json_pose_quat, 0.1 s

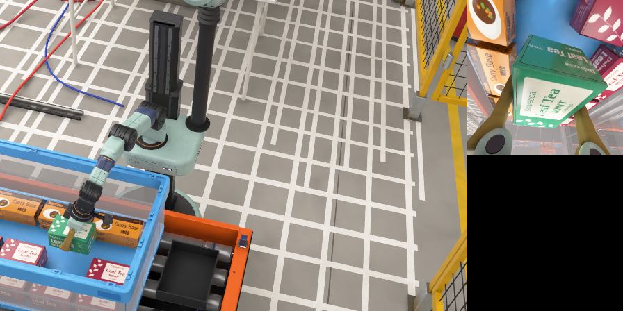R 473 -131 252, 6 -31 -95, 100 0 6, 84. Camera 1501 388 1797, -70 -5 -71, -18 98 12
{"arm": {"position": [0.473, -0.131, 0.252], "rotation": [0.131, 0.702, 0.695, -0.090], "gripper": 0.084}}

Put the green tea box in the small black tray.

{"arm": {"position": [0.471, -0.124, 0.268], "rotation": [0.131, 0.700, 0.696, -0.090], "gripper": 0.082}}
